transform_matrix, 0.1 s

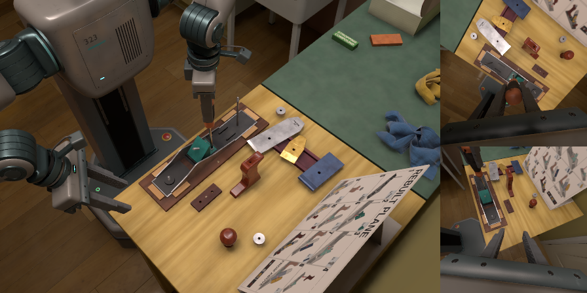R 468 -246 194, 25 44 -86, 87 -49 0, 51. L 435 46 203, 0 -1 -100, 69 -73 1, 35. Base. Camera 906 -346 959, -41 37 -83, 70 71 -3
right matrix: 0.429 0.869 0.246 0.468 0.750 -0.495 0.440 -0.246 0.504 -0.004 -0.864 0.194; gripper: 0.051
left matrix: 0.726 0.688 0.001 0.435 0.688 -0.726 -0.008 0.046 -0.004 0.007 -1.000 0.203; gripper: 0.035
base: 0.000 0.000 0.000

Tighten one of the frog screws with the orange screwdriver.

left matrix: 0.725 0.688 0.002 0.435 0.688 -0.725 -0.008 0.047 -0.004 0.007 -1.000 0.199; gripper: 0.001
